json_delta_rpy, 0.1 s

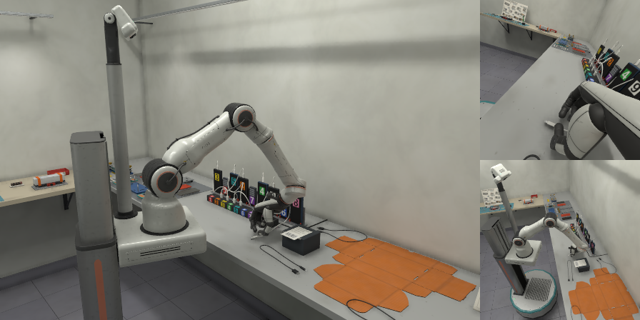R 500 183 801, -32 -6 -95, -17 98 0, 4, tips 24 49 154, 25 86 157, 9 62 105, -14 57 93, -30 55 85. Base. Camera -144 -1293 1538, 35 91 -24, 93 -36 -1

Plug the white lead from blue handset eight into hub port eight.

{"arm": {"position": {"x": 0.7, "y": -0.7, "z": -1.0}, "rotation": {"roll": -1.0, "pitch": -0.5, "yaw": 0.0}}}
